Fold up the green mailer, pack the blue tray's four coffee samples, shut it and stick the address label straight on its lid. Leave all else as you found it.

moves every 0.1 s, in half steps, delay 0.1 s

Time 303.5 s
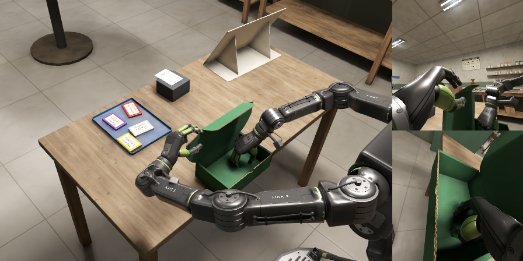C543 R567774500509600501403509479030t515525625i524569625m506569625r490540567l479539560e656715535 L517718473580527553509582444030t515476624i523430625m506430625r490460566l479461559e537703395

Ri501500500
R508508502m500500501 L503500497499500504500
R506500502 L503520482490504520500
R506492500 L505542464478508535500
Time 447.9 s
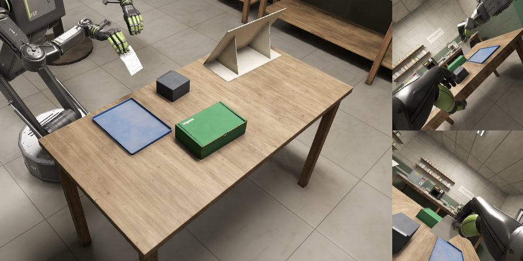C543 R439721612565562455551421465000t515539624i521550625m504551625r488546621l472549609e352715579 L437742687519588457463547580044t515483625i521424625m504423625r487422621l472421609e388688792

B499427540
Rt500508498m500495498 B499427541
B499426542
B499426542
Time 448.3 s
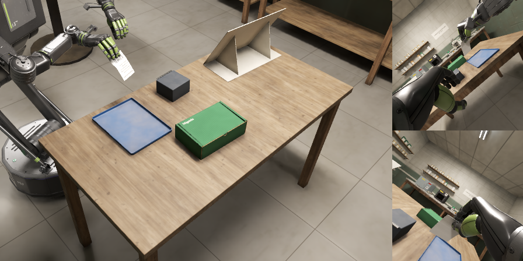C543 R432721602569562462554421470000t515539624i521550625m504550625r488546621l472549609e348715558 L422742677524588460455547576044t515483625i521424625m504423625r487422621l472421609e358688773

B500426542
B500426542
B499427541
B499429540
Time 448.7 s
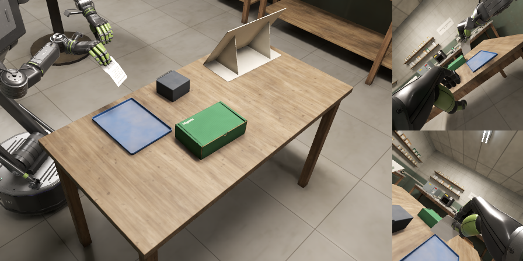C543 R424721588574562472558421478000t515539624i521550625m504550625r488546621l472549609e348715535 L403743661529588463444547568044t515483625i521424625m504423625r487422621l472421609e330688750

B499431539
B499432538
B499434537
B499438535
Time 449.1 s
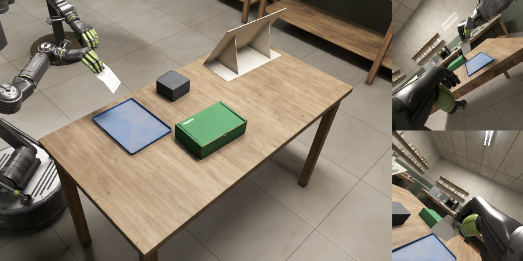C543 R419721576576562481560421485000t515539624i521550625m504550625r488546621l472549609e349715514 L390743645533588467436547561044t515483625i521424625m504423625r487422621l472421609e306688725

B499441533
B499445531
B499449529
B499453527
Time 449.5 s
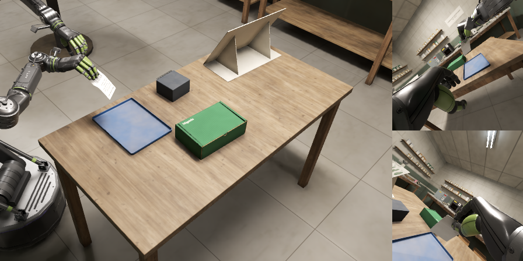C543 R416721564578562489561421491000t515539624i521550625m504550625r488546621l472549609e353715496 L380743630537588471430547555044t515483625i521424625m504423625r487422621l472421609e288688701

B499457524
B498462521
B498468518
B499473516
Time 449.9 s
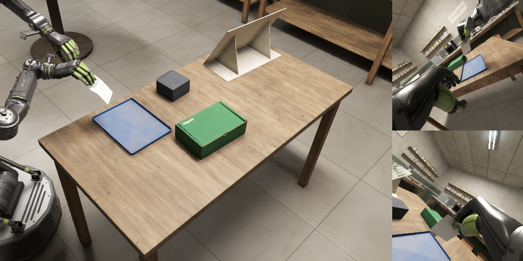C543 R415721557578562495562421495000t515539624i521550625m504550625r488546621l472549609e357715483 L374743620538588473427547550044t515483625i521424625m504423625r487422621l472421609e277688683

B500478513
B500483509
B499488506
hold
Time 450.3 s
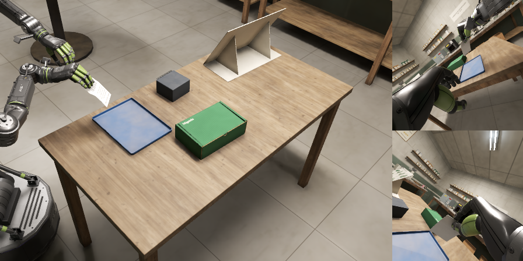C543 R414721551579562498562421498000t515539624i521550625m504550625r488546621l472549609e359715476 L370743613540588475425547546044t515483625i521424625m504423625r487422621l472421609e272688673

Rt499509497i500495498m501496497 B500498502
B500497502
B500493505
B500489507
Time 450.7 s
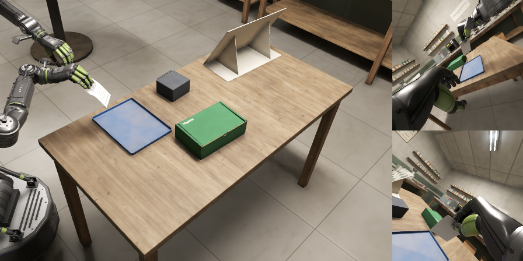C543 R413721551579562499562421499000t515539624i521551625m504550624r488546621l472549609e360715475 L370743612540588475424547546044t515483625i521424625m504423625r487422621l472421609e270688671

B500484509
B500481511
B500478514
B501474516
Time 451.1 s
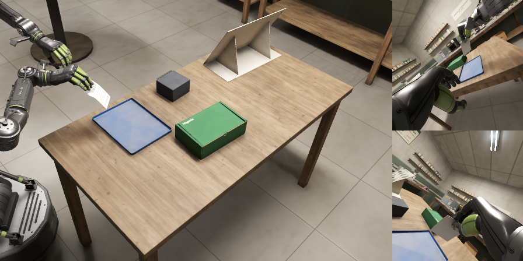C543 R414721548579562501562421500000t515539624i521551625m504550624r488546621l472549609e361715471 L368742608540588477423547544044t515483625i521424625m504423625r487422621l472421609e267688665

B501471518
B501467520
B500464522
B500460525
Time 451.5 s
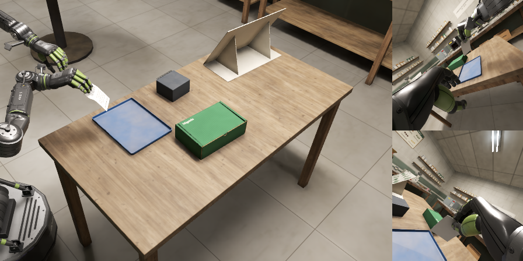C543 R414721545578562505562421503000t515539624i521551625m504550624r488546621l472549609e366715463 L366743602541588478421547540044t515483625i521424625m504423625r487422621l472421609e262688652

B501458527
B501455528
B501452530
B501448532
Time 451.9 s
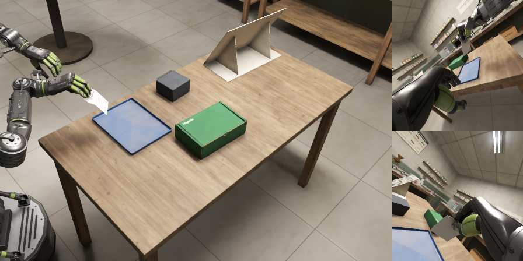C543 R414721537578562511561421509000t515539624i521551625m504550624r488546621l472549609e373715453 L361742590543588482418547533044t515483625i521424625m504423625r487422621l472421609e254688633

B502445534
B502443535
B502442536
B502439538
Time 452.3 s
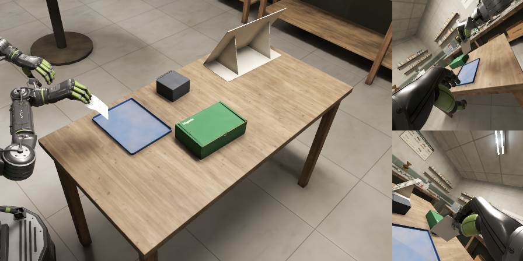C543 R416721529577562518560421514000t515539624i521551625m504550624r488546621l472549609e384715440 L358742577545588486415547526044t515483625i521424625m504423625r487422621l472421609e247688607

B502436539
B502434541
B502433542
B502431543
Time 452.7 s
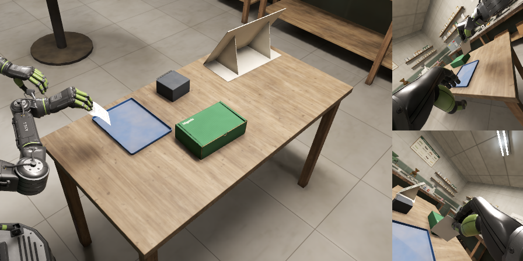C543 R419721518573562528558421522000t515539624i521551625m504550624r488546621l472549609e397715427 L356743558546588492413547514044t515483625i521424625m504423625r487422621l472421609e242688576

B503429544
B503428545
B503427545
B503427545
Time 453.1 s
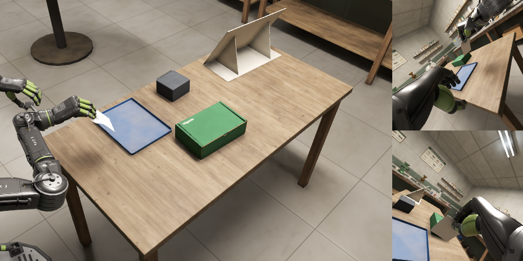C543 R424721507569562538554421529000t515539624i521551625m504550624r488546621l472549609e415715414 L356743539547588498412547503044t515483625i521424625m504423625r487422621l472421609e241688541

B503425547
B503425547
B503424547
B503423547
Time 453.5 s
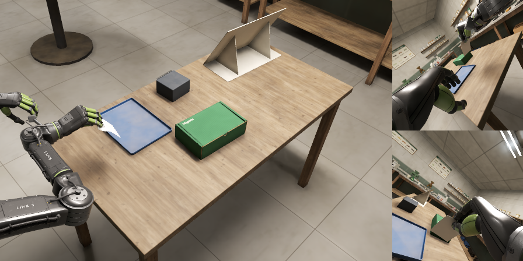C543 R431721496563562547550421537000t515539624i521551625m504550624r488546621l472549609e434715403 L359742518547588505412547490044t515483625i521424625m504423625r487422621l472421609e245688505

B503424547
B503424547
B503423548
B503425547
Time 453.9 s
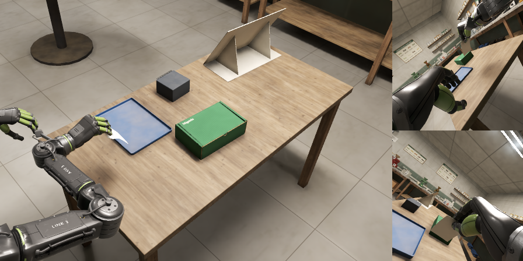C543 R440721486556562555544421543000t515539624i521551625m504550624r488546621l472549609e456715395 L365743498545588511415547478044t515483625i521424625m504423625r487422621l472421609e254688468

B503425547
Rt500509497 B503426546
B503427545
B503428545
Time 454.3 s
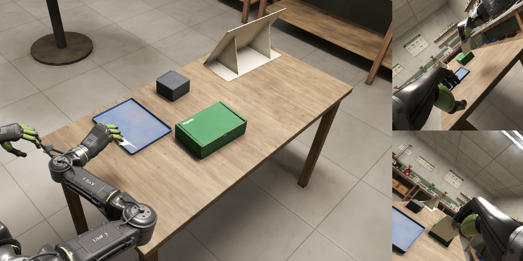C543 R448721479548562562538421549000t515539624i521551625m504550624r488546621l472549609e479715390 L373742481544588517418547467044t515483625i521424625m504423625r487422621l472421609e268688434

B503429544
B502430543
B502433542
B502435540
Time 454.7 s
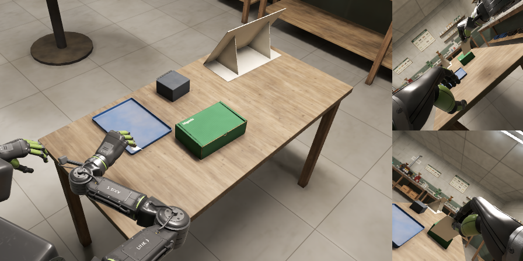C543 R459721472538562569530421554000t515539624i521551625m504550624r488546621l472549609e500715388 L385743462541588523424547455044t515483625i521424625m504423625r487422621l472421609e286688403

B502437539
B502439538
B502441537
B502443535
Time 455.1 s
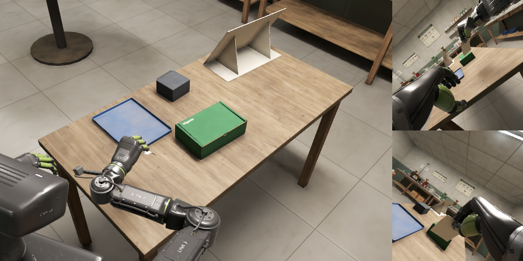C543 R469721467530562573524421557000t515539624i521551625m504550624r488546621l472549609e520715389 L396743448537588528430547446044t515483625i521424625m504423625r487422621l472421609e305688378

B502446534
B501448532
B501451531
B501455528
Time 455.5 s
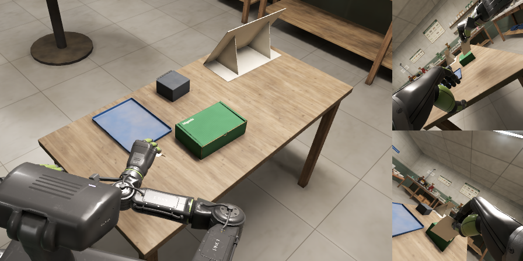C543 R477721464523562575518421559000t515539624i521551625m504550624r488546621l472549609e536715391 L406743439535588531435547440044t515483625i521424625m504423625r487422621l472421609e323688358

B501457526
B501460524
B501464523
B500468521
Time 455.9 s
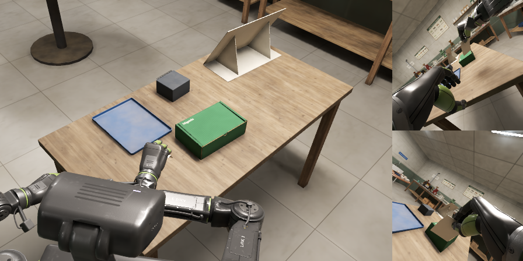C543 R485721462516562577513421560000t515539624i521551625m504550624r488546621l472549609e549715395 L417743431532588535441547434044t515483625i521424625m504423625r487422621l472421609e340688345

B500470518
B500474516
B500478514
B500481512
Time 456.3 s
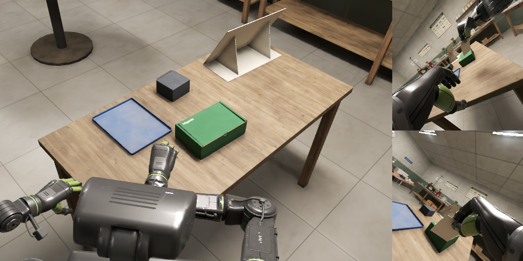C543 R490721461512562578509421561000t515539624i521551625m504550624r488546621l472549609e558715398 L424743426530588536445547431044t515483625i521424625m504423625r487422621l472421609e352688335

B500484509
B500488507
B500492505
hold
